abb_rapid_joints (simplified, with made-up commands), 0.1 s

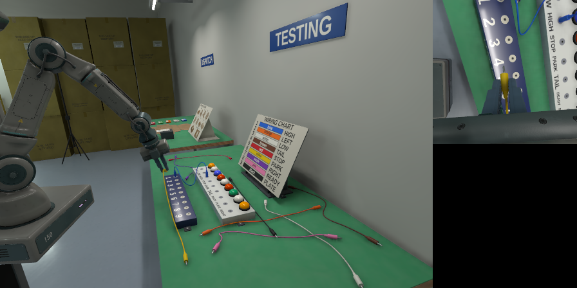R joints -43 22 -17 121 27 23 85, 481 245 146, 24 20 -95, 95 15 28, 10. Torso joints 486. Base. Camera 718 -691 514, -1 96 -28, 100 -1 -6
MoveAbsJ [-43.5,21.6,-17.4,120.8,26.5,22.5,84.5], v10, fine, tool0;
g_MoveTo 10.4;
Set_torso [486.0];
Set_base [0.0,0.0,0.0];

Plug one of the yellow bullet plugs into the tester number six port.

MoveAbsJ [-55.1,21.8,-28.8,117.7,12.4,26.7,94.3], v500, fine, tool0;
g_MoveTo 0.4;
